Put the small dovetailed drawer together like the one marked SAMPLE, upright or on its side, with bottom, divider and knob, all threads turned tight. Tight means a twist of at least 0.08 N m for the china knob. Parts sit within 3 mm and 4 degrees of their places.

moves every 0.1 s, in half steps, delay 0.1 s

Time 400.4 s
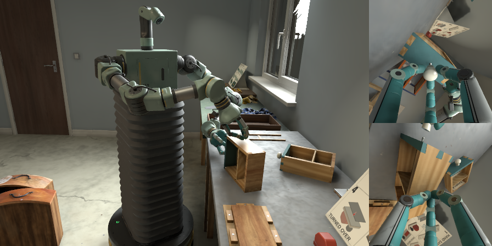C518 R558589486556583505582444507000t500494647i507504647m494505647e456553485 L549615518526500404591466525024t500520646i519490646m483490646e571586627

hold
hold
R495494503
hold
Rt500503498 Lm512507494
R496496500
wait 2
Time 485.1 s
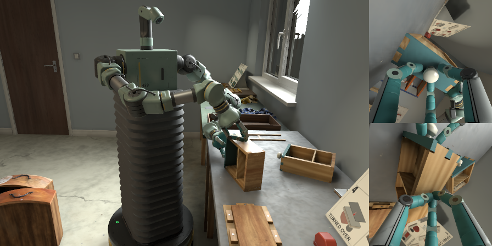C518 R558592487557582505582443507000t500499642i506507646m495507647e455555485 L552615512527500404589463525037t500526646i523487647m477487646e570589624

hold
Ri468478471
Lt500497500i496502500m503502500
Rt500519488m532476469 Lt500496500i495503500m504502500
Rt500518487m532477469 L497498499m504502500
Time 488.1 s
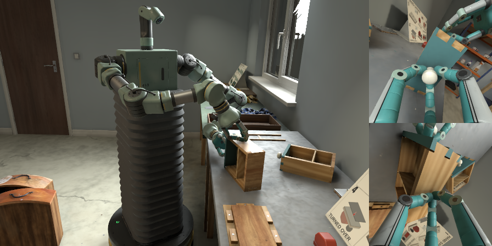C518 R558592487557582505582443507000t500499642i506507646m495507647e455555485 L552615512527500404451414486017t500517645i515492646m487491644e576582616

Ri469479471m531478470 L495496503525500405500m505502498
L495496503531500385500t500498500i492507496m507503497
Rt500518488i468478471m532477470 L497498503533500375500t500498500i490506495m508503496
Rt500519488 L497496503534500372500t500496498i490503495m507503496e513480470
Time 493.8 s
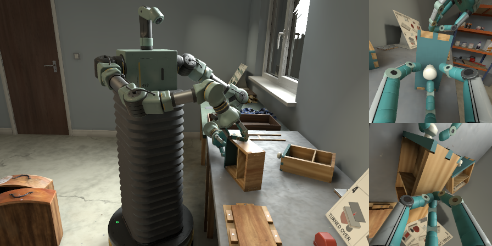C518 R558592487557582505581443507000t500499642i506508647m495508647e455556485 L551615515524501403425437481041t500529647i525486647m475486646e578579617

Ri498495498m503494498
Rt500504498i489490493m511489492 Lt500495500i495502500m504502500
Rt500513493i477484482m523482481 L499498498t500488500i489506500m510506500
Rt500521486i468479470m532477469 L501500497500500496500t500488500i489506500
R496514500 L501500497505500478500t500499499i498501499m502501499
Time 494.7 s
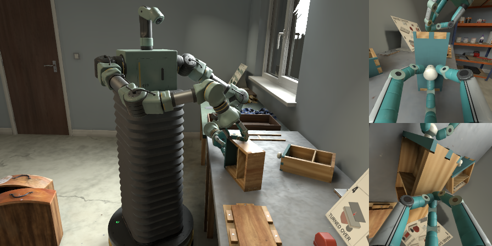C518 R558592487557582505582443507000t500501641i506508646m496508647e455556485 L552615515525501403416450478025t500520646i517489646m482491646e578579616

Rt500519488i468477470m532476469 Li478517485
Rt500514490i472480476m528479475 Li479518485
R497512499t500508495i479484485m521483484 L498498501
Rt500502498i487489491m513488490 L498498501504500485500i479519485m526511485
Rt500495502i496494498m505493497 L498498501507500468500
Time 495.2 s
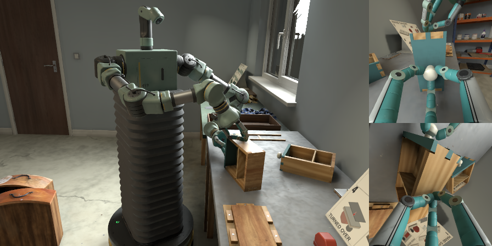C518 R558592487557582505582443507000t500501642i506508647m495509647e455556485 L552615515525501403414455478023t500519645i516488645m482491645e578578616

Rt500495502i497495498m503493498 L498498501511500451500
Ri497495498 L498498501512500446500i480520485m527509485
Rt500500501i494493496m507492495 L497500499512500450500i482521486m529507485
Rt500510495i481486486m519484485 L497500499511500462500i484522486m530504485
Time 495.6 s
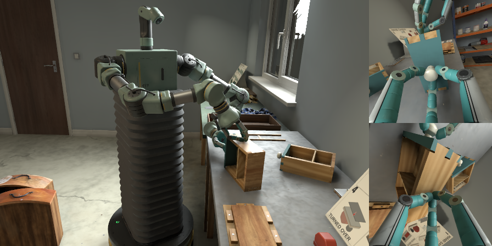C518 R558592487557582505582443507000t500497643i507507647m495508648e455555485 L552614515525500403406475476023t500519645i513487645m479495645e579578615

Rt500519487i470480473m530478472 L498498501497500512500i486524486
Rt500521485i468478470m532477468 Li486526486m531501485
L500496500493500523500i485527485
Rt500519487m532477469
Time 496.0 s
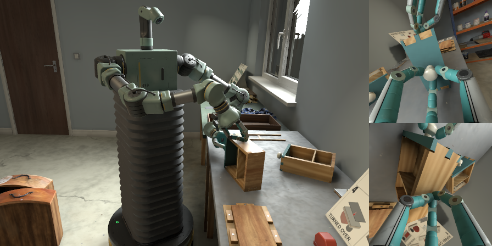C518 R558592486557582505582443507000t500500642i506507646m495508647e455555485 L552615515525501403405479476023t500519646i514486646m481494645e579578615

Ri468478470
Rt500518487 Lt499480490i483527484m530502485
R496510502t500512492i475482479m525481478
R496506502t500506496i482486487m518485486 Lt499480490m530501485
R496502502t500500499i490491494m510490493 Lt499480490i484528484m530500485
R496496502t500495502i497496499m503494498
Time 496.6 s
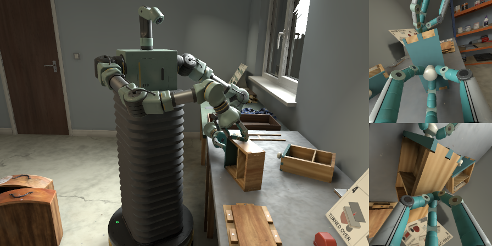C518 R558592486557582505582443507000t500500642i506507647m495508647e455555485 L552615515525501403406475476023t500519646i515487646m481494645e578578615

R496492502
R497490503t500497501i497496498 L497494499t499480490i484529483m530499485
R497490503t500503499i491493494m510492494 L498496496
Rt500514492i478486483m523485482 L497496495
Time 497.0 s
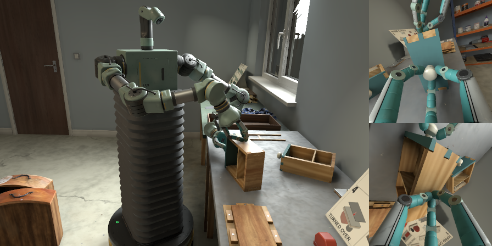C518 R558591486556582504582443507000t500496644i507506647m494506648e455554485 L552615514525500403406475476023t500519646i516488646m482493645e579578615

Rt500523485i468481471m532480469
Ri468481470m532480469 L498498496
Rt500522485m532479469
hold
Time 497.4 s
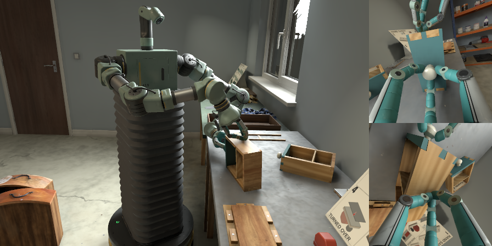C518 R558591486556583504582444507000t500499643i506505646m495506647e455554485 L552614514525500403406475476023t500519645i519490646m484491645e579578615

R496498502t500521486i468480470 Lt499481490i480527482m527500486
hold
Rt500516490i474483478m527482477
Rt500509494i481487486m519486485 L500500500500500500500
Rt500503498i489492493m512491492 L503500501500500504500
Rt500497501i497497498m504496497 L505502502500500509500
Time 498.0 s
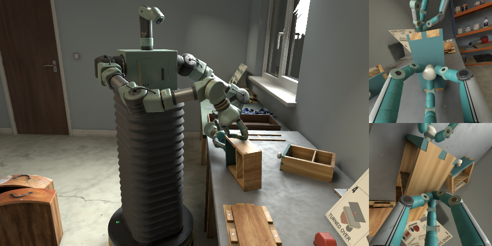C518 R558591487556583505582444507000t500498643i506506647m495506647e455554485 L552614514524500403406474476023t500519645i520491646m484491645e579578615

L510504502499498512500
Rt500498500i496498498m504496497 L511504504498498510500
L509506505497498508500i478524481m525501487
Rt500509495i484490489m517489488 L506504504500500504500
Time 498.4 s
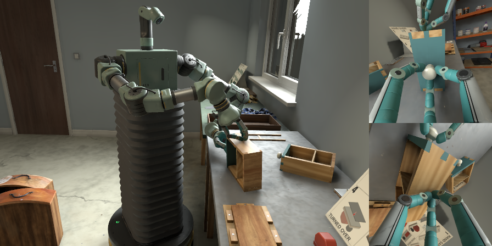C518 R558591486556583505582444507000t500495644i507505647m494506648e455554485 L553615514525500403409466477023t500519645i521492647m486489645e579578616

Rt500519488i472484477m528483476 L503504503501500502500
Rt500524485i468481470m533480469 L501502502i476523481m524503487
hold
Ri468481470
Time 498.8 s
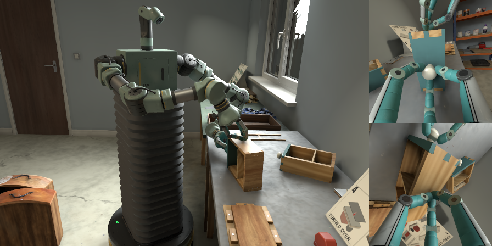C518 R558591487556583505582444507000t500498643i506505646m496506647e455554485 L554615514524500403409464477023t500519645i521492647m486489645e579578616

Rm532479469 Lm523503488
Ri468480470 Lt500490496i486511493m511503495
Lt500501500i499500500m501500500
Rt500515489i474484478m526482477 Lt500502500i501500500m499499500
Rt500509494i481488486m519487485 Lt500503500i503500500m498498500
Rt500503498i489493493m511492493 Lt500503500i503500500m498497500
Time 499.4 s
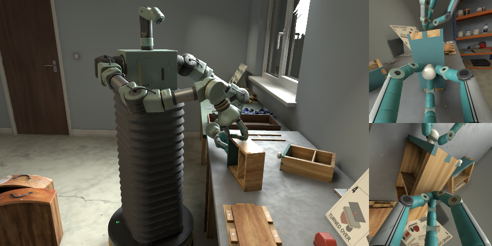C518 R558591487556583505582444507000t500498643i506505647m495506647e455554485 L554615514525500403409465477027t500521646i523489647m484489645e579578616

Rt500497501i497498498m503497498 Lt500507500i505497499m493496500
Lt500507501i504496499m492497501
Ri496499498 Lt500506501i502496499m493498501
Li500498500
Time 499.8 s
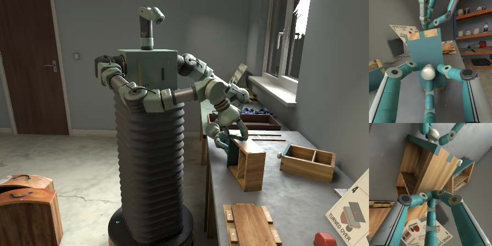C518 R558591486556583505582444507000t500495644i507505647m494506648e455554485 L554615514525500403409466477038t500526646i527487647m479486645e579578616

Lt500502500i499499500
Lm498500500
Lt500501500
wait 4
L496496502
hold
hold
Ri495498498
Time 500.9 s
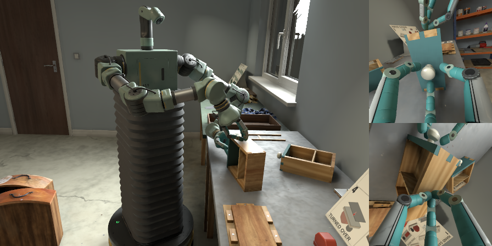C518 R558591486556583505582444507000t500494644i507505647m494506648e455554485 L554615514525500403409466477044t500530646i527485647m474485646e579578616

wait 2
R496490502t500497501i498501499m501499499 L496496506t500509500i507495500m492495500
R496482502t500481503i512509501m487507501 L496496511t500515500i512492500m487492500
R496462502t500465502i527517501m472516501 L493496523
R493442503t500465501i532519500m468518500 L488492536i508496500
R478420510t500472499i524513499m475514499 L482488561
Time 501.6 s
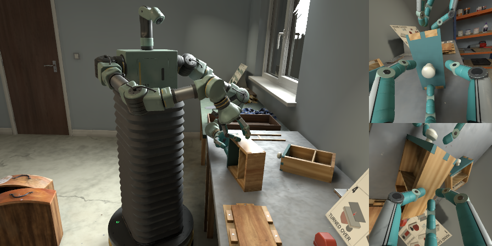C518 R558588487556583505582444507037t500472647i521515648m479514649e455553484 L554615516525501403409466477070t500544646i537478647m463479646e579578617

R462408518t500486499m487507498 L478484581e504482547
R442404527t500496500i505501499m495502499 L473484598e504478556
R429412533 L473486603e500478557
R435430530t500502501 L476490586e499482547
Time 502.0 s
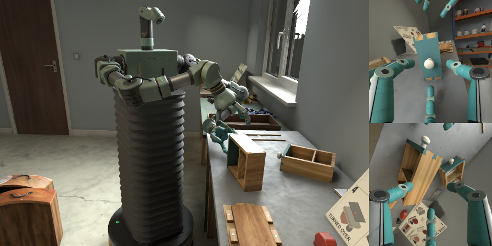C518 R552574489556582504582443507077t500453646i539524647m461524647e452545481 L550614529525501403409466477074t500545646i539478647m461478646e579575624

R451452523 L483494563
R471474513t500501500 L490496535
Rt500501500i500499500m500499500
R495494503
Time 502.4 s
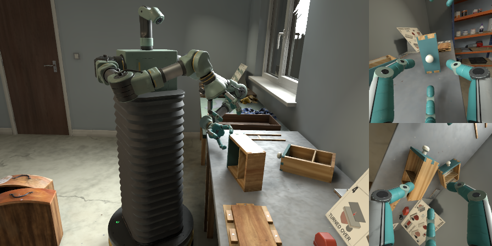C518 R545566493556583504582444507076t500454647i539524647m461524647e446539476 L548613539525501403409466477074t500545646i539478647m461478646e579573631

hold
hold
hold
hold
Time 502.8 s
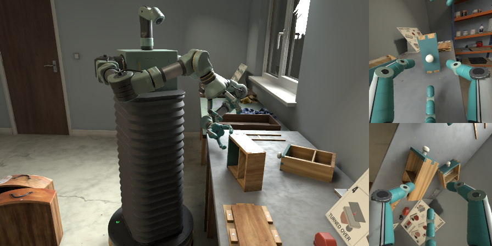C518 R545566493556583505582444507075t500455647i540523647m461523647e446539476 L548613540525500403409466477074t500545646i539478647m461478646e579573631

hold
hold
hold
hold
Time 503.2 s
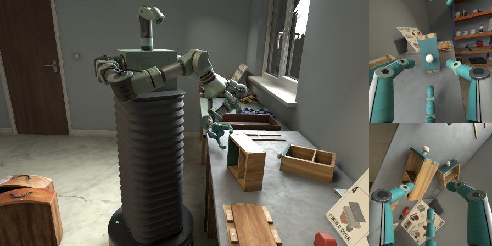C518 R545566493556583505582444507075t500455647i540523647m461523647e446539476 L548613540525501403409466477074t500545646i539478647m461478646e579573631

hold
hold
hold
hold
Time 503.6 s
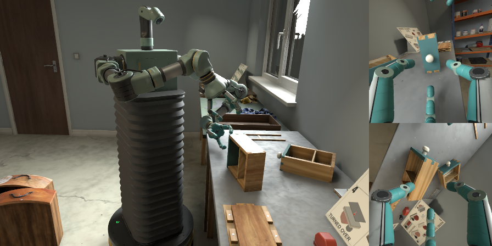C518 R545566493556583505582444507075t500455647i540523647m461523647e446539476 L548613540525501403409466477074t500545646i539478647m461478646e579573631

done
